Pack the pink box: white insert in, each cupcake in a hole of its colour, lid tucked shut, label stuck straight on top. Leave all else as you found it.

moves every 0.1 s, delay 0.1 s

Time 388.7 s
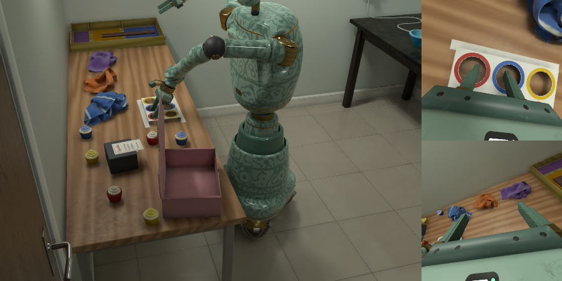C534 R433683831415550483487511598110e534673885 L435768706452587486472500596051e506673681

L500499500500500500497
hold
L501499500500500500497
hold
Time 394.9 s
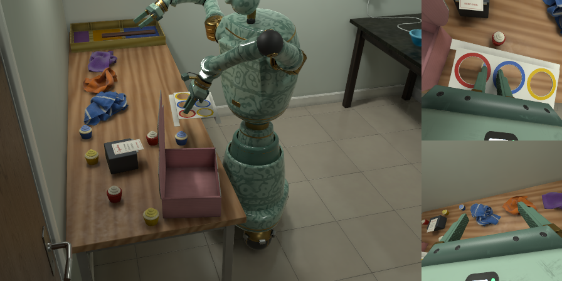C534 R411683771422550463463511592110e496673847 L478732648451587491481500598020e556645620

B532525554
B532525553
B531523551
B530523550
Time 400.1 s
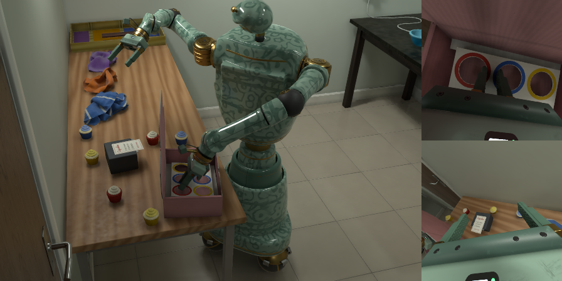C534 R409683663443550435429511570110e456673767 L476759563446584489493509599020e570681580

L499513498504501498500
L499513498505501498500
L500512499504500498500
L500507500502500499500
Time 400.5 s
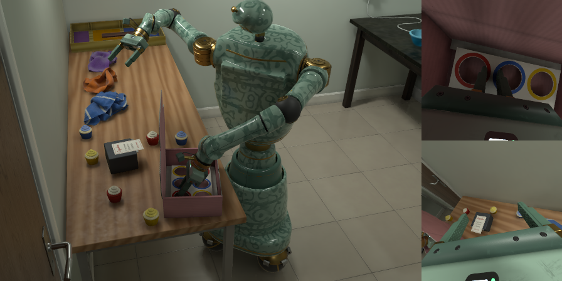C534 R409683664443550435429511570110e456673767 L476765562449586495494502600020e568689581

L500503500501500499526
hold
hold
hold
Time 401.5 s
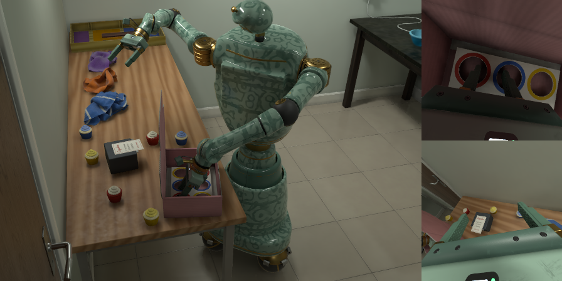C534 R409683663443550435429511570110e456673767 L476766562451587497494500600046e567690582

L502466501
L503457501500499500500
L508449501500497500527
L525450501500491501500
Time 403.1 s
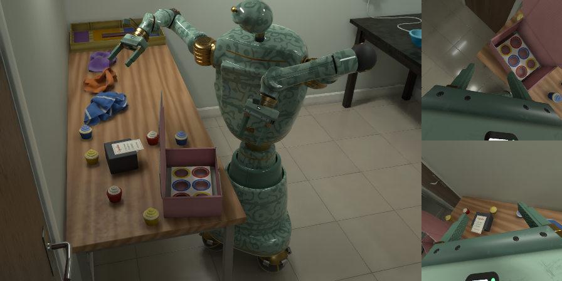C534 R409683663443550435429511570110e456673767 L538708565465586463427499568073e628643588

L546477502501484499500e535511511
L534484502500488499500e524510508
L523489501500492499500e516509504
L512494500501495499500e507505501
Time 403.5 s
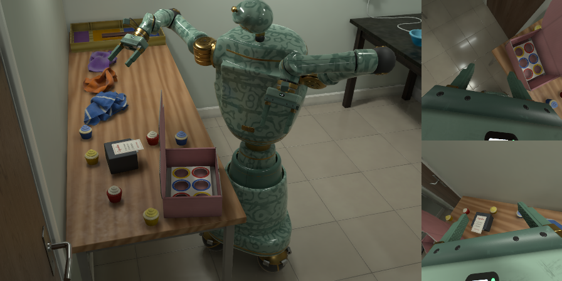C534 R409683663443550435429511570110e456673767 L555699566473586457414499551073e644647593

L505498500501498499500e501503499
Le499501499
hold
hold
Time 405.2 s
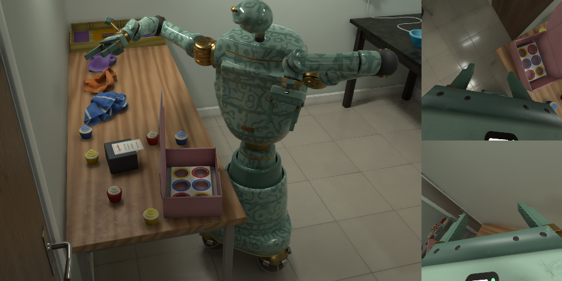C534 R391669645440518422430536562110e439678754 L560697567476586456412500547073e645649593

R488487455484491503500
R495492451486489503500
R502497447488486503500
R509504444491484503500
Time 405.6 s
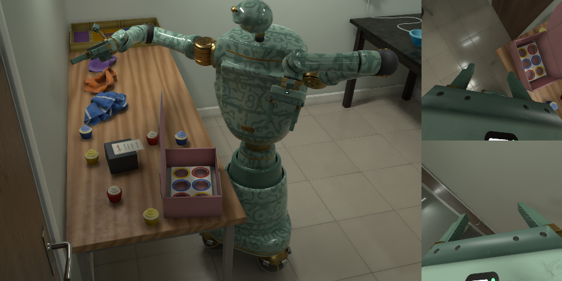C534 R384663625451495413422547541110e429682740 L560697567476586456412500547073e645649593

R516513440495482503500
R524521438500480503500
R530531438504479502500
R534538441508479502500e491506451
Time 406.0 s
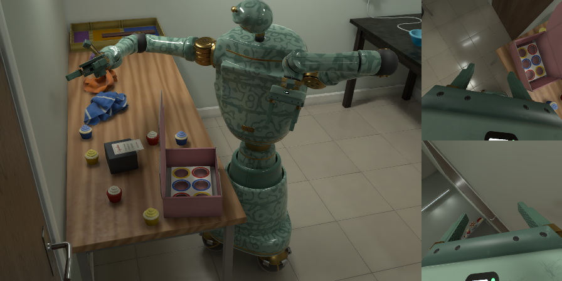C534 R388667604471486405414546520110e421686722 L560697567476586456412500547073e645649593

R538548443513480503500e494505450
R539555448517482503500e497504451
R538562453521484503500e500503451
R535564460523486503500e503502452
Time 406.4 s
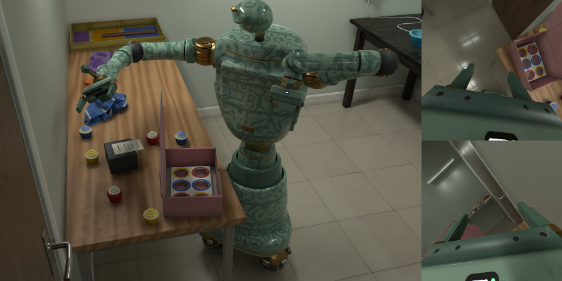C534 R405687577503502400409542498110e419689702 L560697566476586456412500547073e645649593

R530565467525489504500e506501454
R524564475526492506500e509500458
R518561481526496507500e510500460
R512556485525499508500e512500462
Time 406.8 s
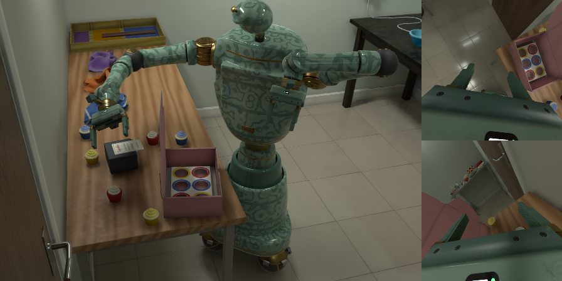C534 R416711563518532407408539496110e421690683 L560697566476586456412500547073e645649593

R506550489523502509500e513499465
R500542493521503510500e514498469
R497535497519505511500e513499472
R494528498517506511500e513499475
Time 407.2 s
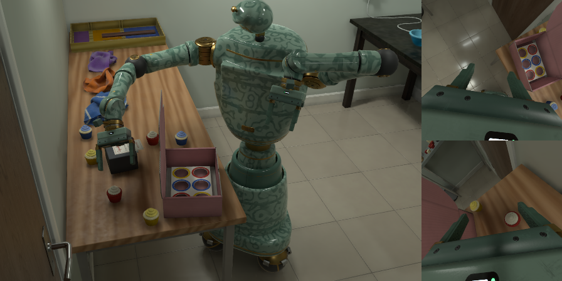C534 R420736557512566426404526508110e427690668 L560697566476586456412500547073e645649593

R493521498513507510500e512498478
R493516499511506509500e511498482
R493511500509506508500e510499485
R493508501507505507500
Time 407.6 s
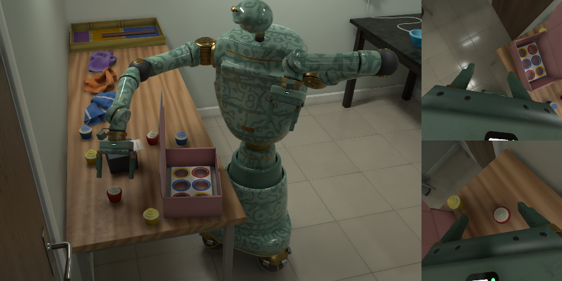C534 R418746556495581441403510521110e432690659 L560697566476586456412500547073e645649593

R495504500504504505500
R498502500502502503500
R499500500
hold
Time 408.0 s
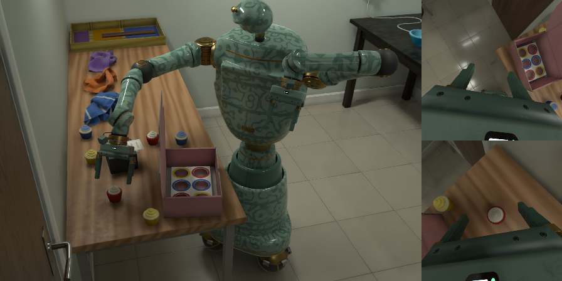C534 R416748556486584447404501526110e434689655 L560697566476586456412500547073e645649593

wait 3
R500499501
hold
hold
R500508501501500500497
R500518501
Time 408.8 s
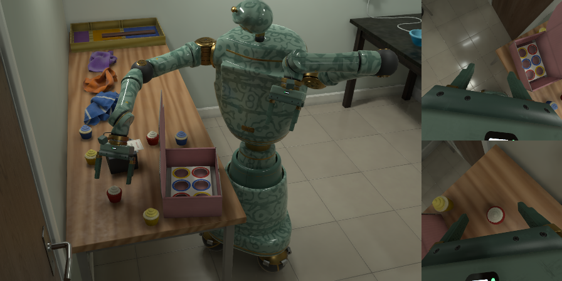C534 R415749557486584447404500527110e434689655 L560697566476586456412500547073e645649593

R500527501
R500528502500500501497
R500524502
R500518501500500500497
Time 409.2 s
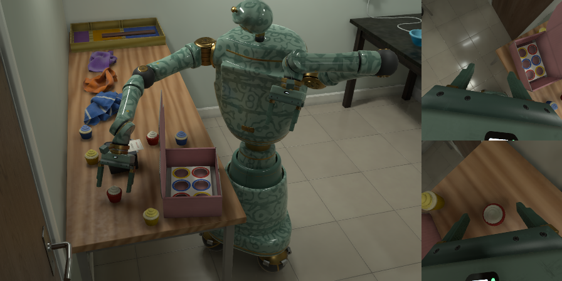C534 R415759557485584448404499527104e436694654 L560697566476587456412500547073e645649593

R500511500
R500503500500500500497
hold
R500499501499500500497
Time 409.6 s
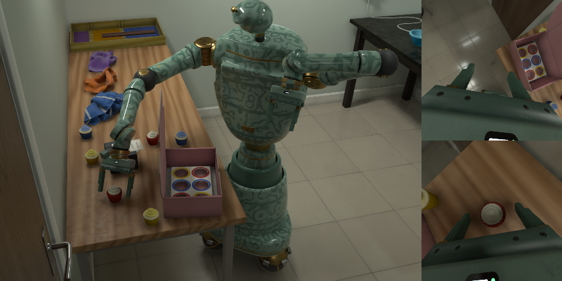C534 R415763557485584448404500526098e437697653 L560697566476587456412500547073e645649593

hold
R501500500500500500497
R501499500
R501499500500500500497
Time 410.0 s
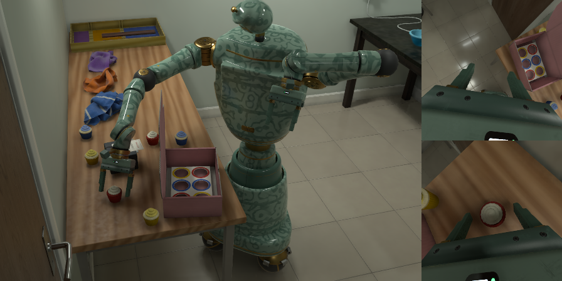C534 R415763557486584448404500526092e437697654 L560697566476587456412500547073e645649593

R500499501
R500499501500500500497
hold
R500499500500500500497
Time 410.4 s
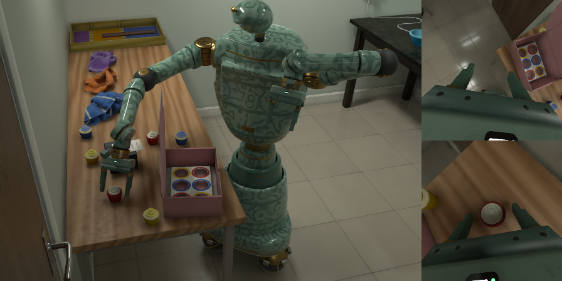C534 R415763557485584448404500527086e436697654 L560697566476587456412500547073e645649593

hold
R500500500500500500497
hold
R501499501500500500497
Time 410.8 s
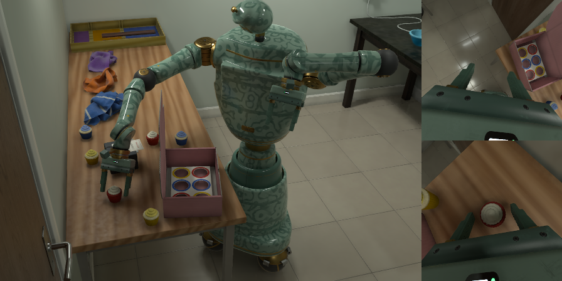C534 R415763557485584448404500526080e437697653 L560697566476586456412500547073e645649593

hold
R500499501500500500497
hold
R500500500500500500497
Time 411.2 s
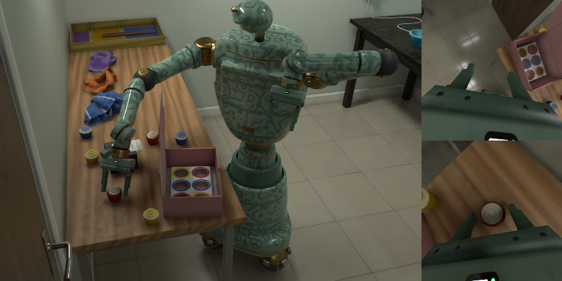C534 R415763557485584448404500526074e437697654 L560697566476586456412500547073e645649593

hold
R500499500500500500497
hold
R501499500500500500497
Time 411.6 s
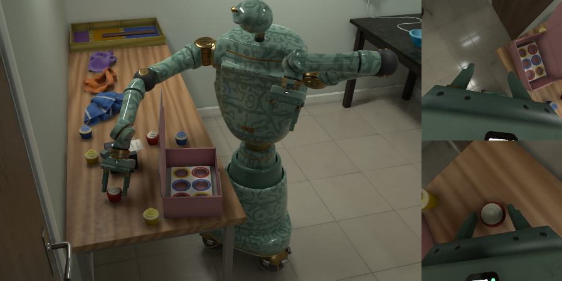C534 R415763557486584448404500526068e437697653 L560697566476586456412500547073e645649593

hold
R500499501500500500497
hold
R500499501500500500497
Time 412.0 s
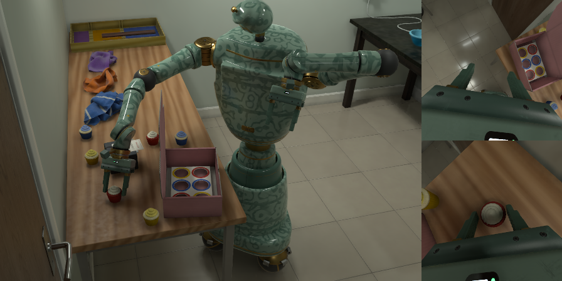C534 R415763557486584448404500527062e437697653 L560697566476587456412500547073e645649593

hold
R500500500500500500497
hold
R500500500500500500497
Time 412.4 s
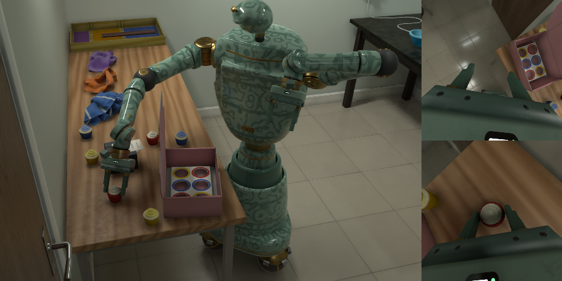C534 R415763557486584448404500526056e437697653 L560697566476586456412500547073e645649593

hold
hold
R501499501499500500497
hold
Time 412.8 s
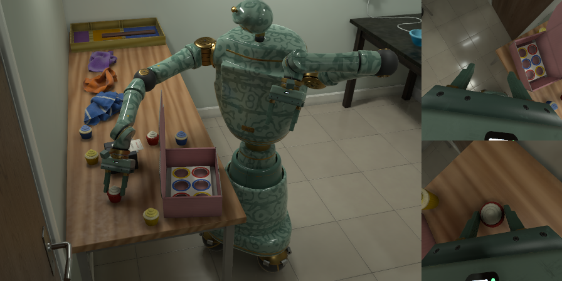C534 R415763557486584448404500526052e437697653 L560697566476586456412500547073e645649593

hold
hold
R500489500
R500477501
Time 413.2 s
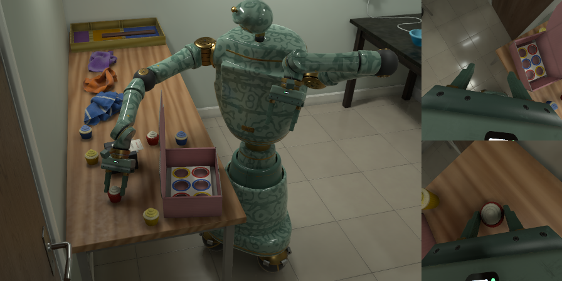C534 R415763557486584448404500527051e436697654 L560697566476587456412500547073e645649593

R502464505
R504457512
R508452522
R512451531501500500500
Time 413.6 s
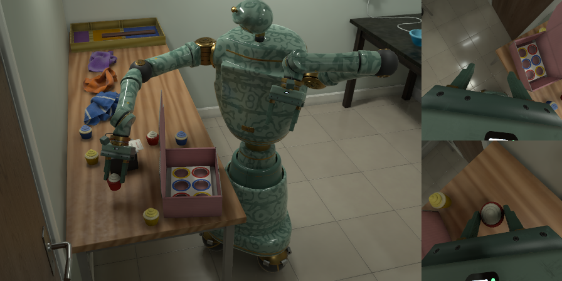C534 R416748560485584448404500527051e433690658 L560697566476587456412500547073e645649593

R516452539501501500500
R518452544
R518454546
R518453546
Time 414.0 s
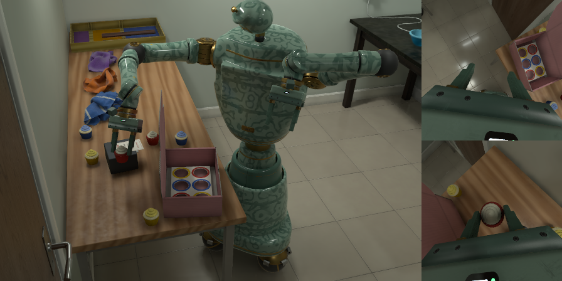C534 R423728576485584448404500528051e425678673 L560697566476587456412500547073e645649593

R518453546501500500500
R518454545
R519454545
R518454546501501500500
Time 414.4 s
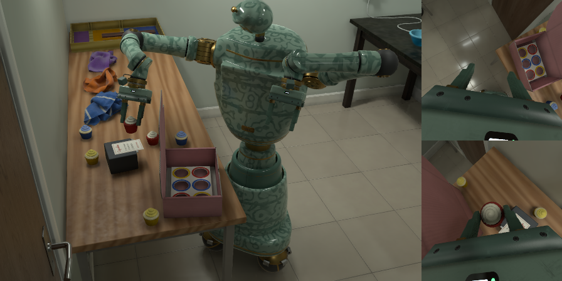C534 R430709594485584448404500528051e421670690 L560697566476587456412500547073e645649593

R518453546
R519453546
R520454545
R522454544501501500500
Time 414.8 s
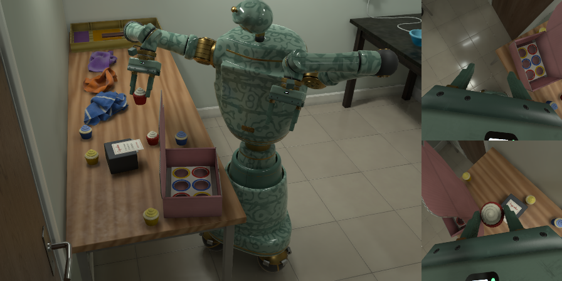C534 R438690613484584448404500528051e421666704 L560697566476587456412500547073e645649593

R530457539501503500500e508479514
R540465529500506500500e509474502
R548484506500508500500e510470480
R551505483501510499500
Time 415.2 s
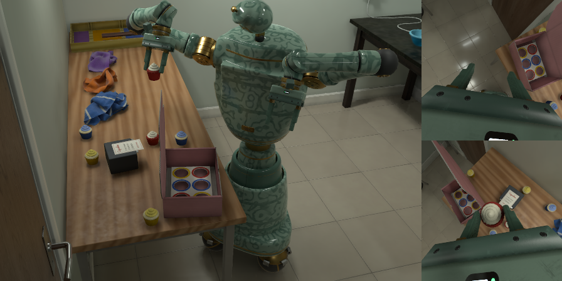C534 R451674627481583448406500534051e424658710 L560697567476586456412500547073e645649593

R549521466501511499500
R544528460500510499500
R542531459500509500500
R541532458500509499500
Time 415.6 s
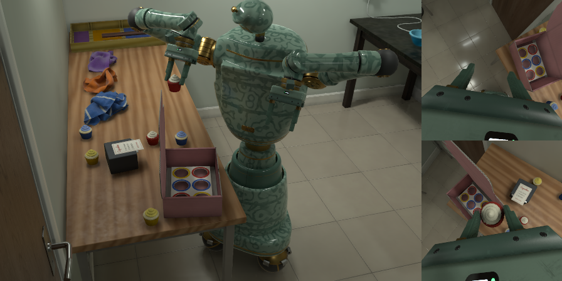C534 R470683613474584453412499548051e430648689 L560697566476587456412500547073e645649593

R541532457499509499500
R541531457499509499500
R540531458499510500500
R541532458500510500500
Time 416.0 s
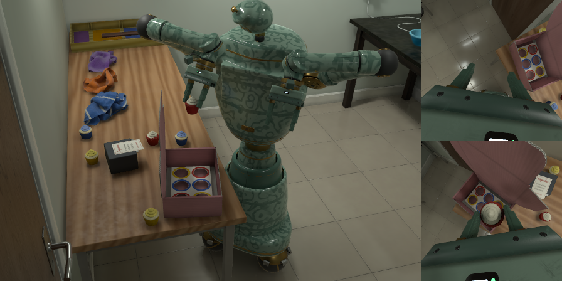C534 R487696596468584457420499559051e443646662 L560697566476586456412500547073e645649593

R541532458499509500500
R539533458499509499500
R532536456499510499500
R522539454499511499500
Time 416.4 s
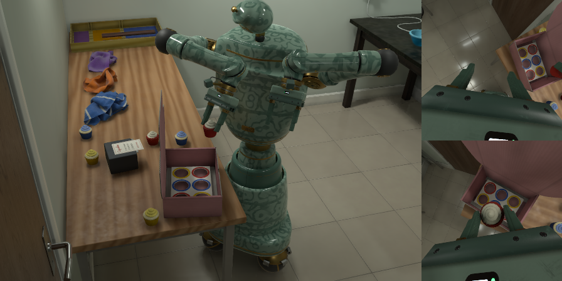C534 R502709578462584462429499570051e462651641 L560697566476586456412500547073e645649593

R502541455499512500500
R482540460499511500500
R462537468499510500500
R450532475499508500500
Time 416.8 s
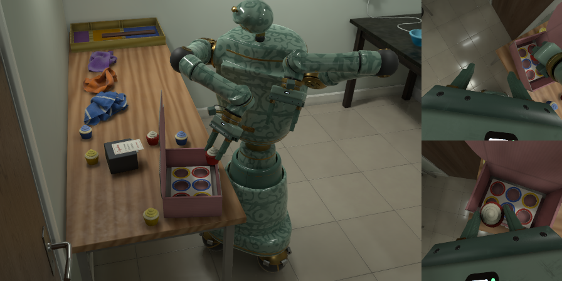C534 R501726561456584469441499581051e476664630 L560697566476586456412500547073e645649593

R446527481499506500500
R451522486499505500500
R460517490499504500500
R473511493500503500500
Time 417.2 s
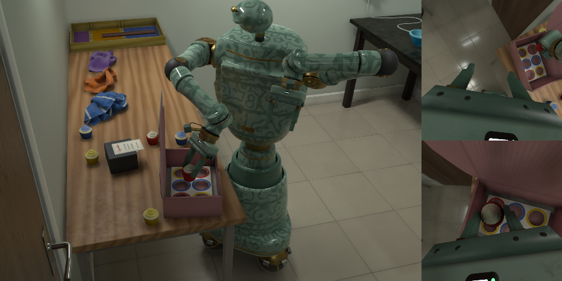C534 R480737554453584473449499586051e471674629 L560697566476586456412500547073e645649593

R486505497
hold
hold
hold
R500508500499500500500
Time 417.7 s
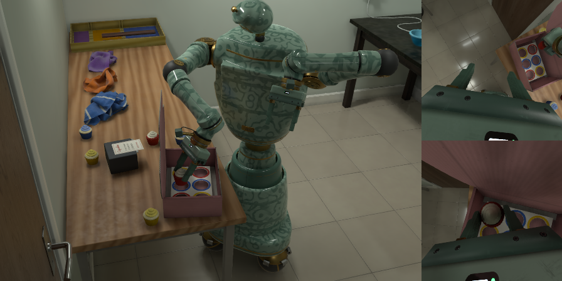C534 R475739552453584474451499587051e469677629 L560697566476586456412500547073e645649593

R500518499
R500528499
R500532498
R500530498499500499500
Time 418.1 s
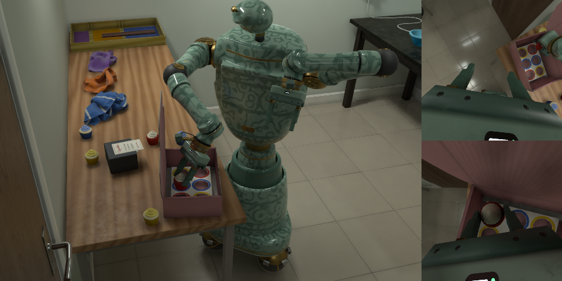C534 R475745552453584474451500587051e470681629 L560697566476587456412500547073e645649593

R500525499
R500520500
R501517500
R500515500
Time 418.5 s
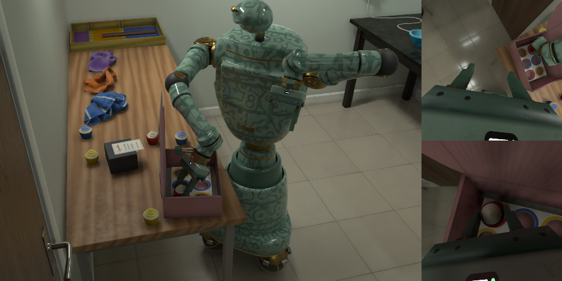C534 R475756551453584473451500587051e471689628 L560697566476586456412500547073e645649593

R500513501
R500508501
R501502500500500500512
hold
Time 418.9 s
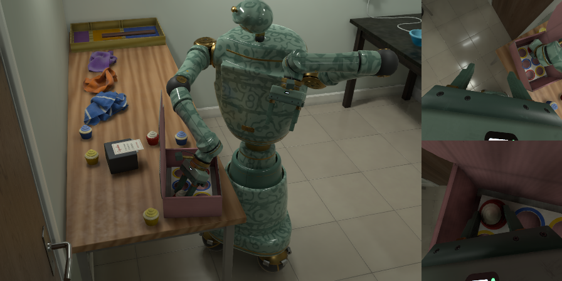C534 R475762551453584473451500587051e472693628 L560697566476587456412500547073e645649593

hold
R500500501
hold
hold
hold
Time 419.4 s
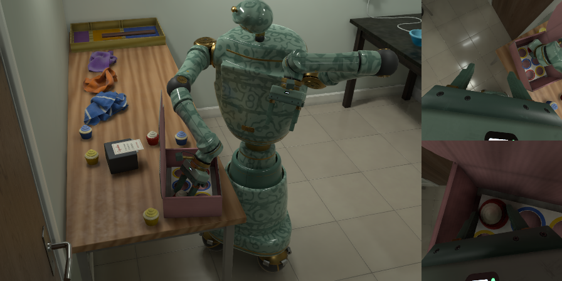C534 R475763551453584473451500587063e472693628 L560697566476586456412500547073e645649593

R500489500
R500479500
R500469501
R500464503500500500511
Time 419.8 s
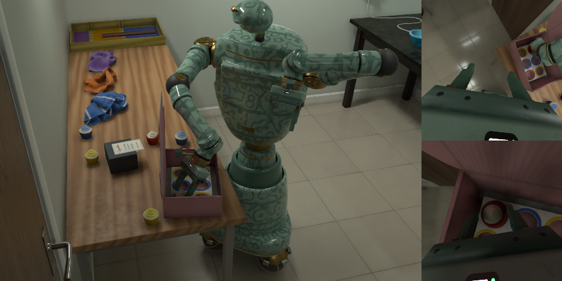C534 R475757551453584473451500587063e472690628 L560697566476586456412500547073e645649593

R500456509500501500500
R500455519500504500500
R501470539500507499500
R502488556500510499500
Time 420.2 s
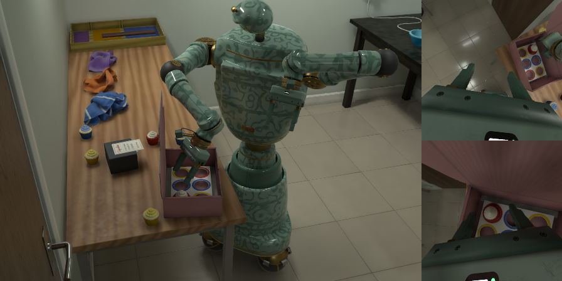C534 R475740556453584474453501589074e467678630 L560697566476587456412500547073e645649593

R502499566501513499500
R503501567501513499500
R503501567501513498500
R503501567501513498500
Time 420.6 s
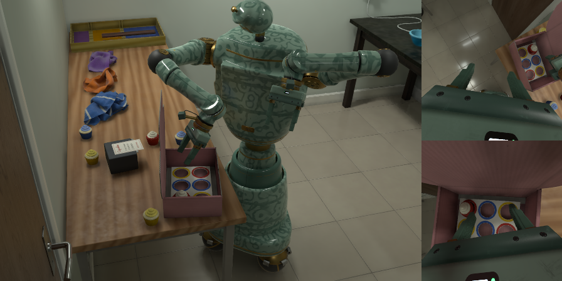C534 R477739583450585481468502595074e455670638 L560697566476587456412500547073e645649593

R502502568501514498500
R500502568501514498500
R494502567501515498500
R488503566501517498500
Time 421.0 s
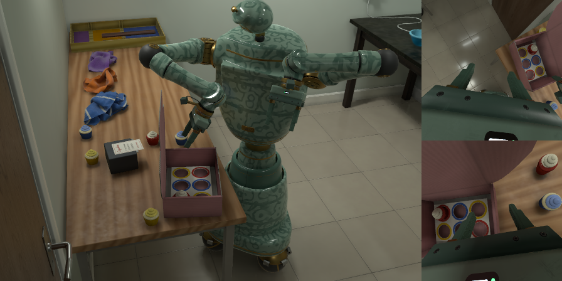C534 R477739610450586490487503599074e446668646 L560697566476587456412500547073e645649593

R478504563500519498500
R469505559500521498500
R460506553501522498500
R454506546501522498500
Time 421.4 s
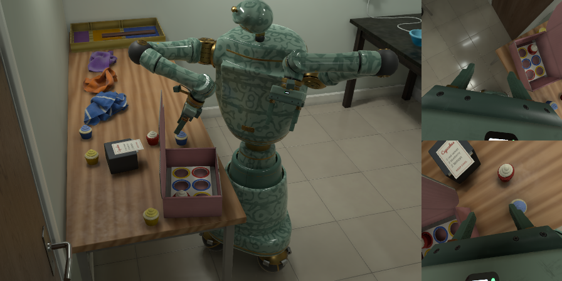C534 R467741635452588503513504599074e433670660 L560697566476586456412500547073e645649593

R448507540500522498500
R444506534500520498500
R442506529500518498500
R440505524500516498500
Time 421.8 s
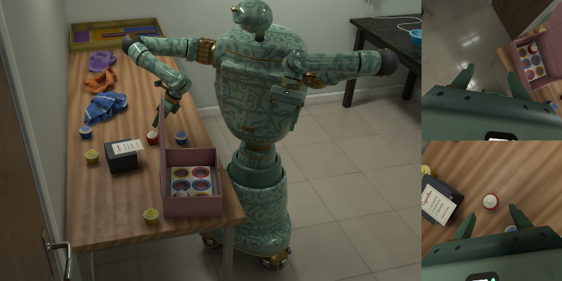C534 R449743649457589515539503592074e421674687 L560697566476586456412500547073e645649593

R438505519500513499500
R436505515500511499500
R436504510500509499500
R436504507500508500500
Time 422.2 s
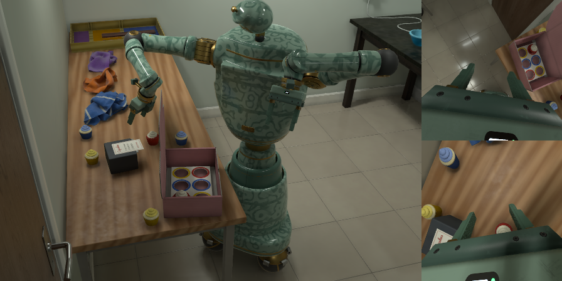C534 R421745657465591522557502582074e419679710 L560697567476586456412500547073e645649593

R435504504500506500500
R435504504500506500500e499498499
R435503504500506499500
R435503503500505500500
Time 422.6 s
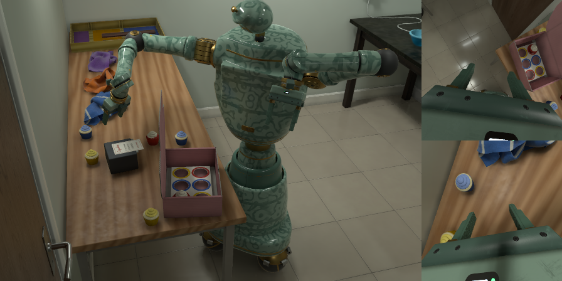C534 R395747659469592526565500576074e420681714 L560697567476586456412500547073e645649593

R439504503500505500500
R446503503500504500500
R459502503500503500500
R472501502499502500500
